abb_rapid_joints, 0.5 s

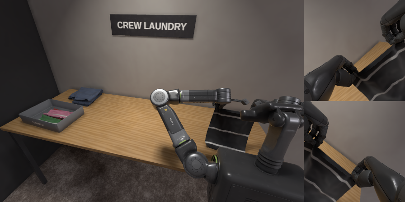R joints 138 40 -87 121 -106 82 -103, 484 -79 273, 30 7 -95, 94 13 31, 0, tips 14 52 119, 17 60 126, 4 55 124, -13 51 122, -27 53 109. L joints 142 43 -91 122 76 -78 76, 484 96 274, 30 -7 -95, -94 14 -31, 0, tips 13 -50 120, 21 -55 126, 3 -57 126, -12 -49 122, -27 -51 110. Torso joints 153. Base. Camera -339 292 733, 83 25 -50, 30 -95 2
T_ROB_R: MoveAbsJ [137.9,39.7,-86.6,121.2,-105.7,82.3,-102.9], vmax, fine, tool0;
T_ROB_R: g_MoveTo 0.0;
T_ROB_R: Set_thumb [14.5,52.5,118.8];
T_ROB_R: Set_index [16.6,59.6,125.8];
T_ROB_R: Set_middle [3.6,55.0,124.4];
T_ROB_R: Set_ring [-12.6,51.2,121.9];
T_ROB_R: Set_little [-27.1,53.1,109.4];
T_ROB_L: MoveAbsJ [142.0,43.0,-91.3,122.1,76.1,-78.4,75.6], vmax, fine, tool0;
T_ROB_L: g_MoveTo 0.0;
T_ROB_L: Set_thumb [12.7,-50.4,119.7];
T_ROB_L: Set_index [21.3,-55.1,126.0];
T_ROB_L: Set_middle [3.0,-57.3,125.9];
T_ROB_L: Set_ring [-12.0,-48.8,121.9];
T_ROB_L: Set_little [-27.3,-50.7,109.7];
Set_torso [153.4];
Set_base [0.0,0.0,0.0];

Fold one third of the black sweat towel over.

T_ROB_R: MoveAbsJ [130.2,37.3,-91.5,111.3,-112.1,74.9,-108.7], vmax, fine, tool0;
T_ROB_R: Set_thumb [18.9,71.0,108.0];
T_ROB_R: Set_index [19.3,38.2,116.8];
T_ROB_R: Set_middle [4.9,47.4,120.4];
T_ROB_R: Set_ring [-12.6,52.0,122.0];
T_ROB_R: Set_little [-27.0,53.1,109.4];
T_ROB_L: MoveAbsJ [134.0,40.0,-96.0,111.8,70.5,-71.1,70.1], vmax, fine, tool0;
T_ROB_L: Set_thumb [18.7,-71.5,107.6];
T_ROB_L: Set_index [19.6,-35.7,116.7];
T_ROB_L: Set_middle [4.4,-46.0,120.6];
T_ROB_L: Set_little [-27.2,-50.7,109.7];
Set_torso [154.5];
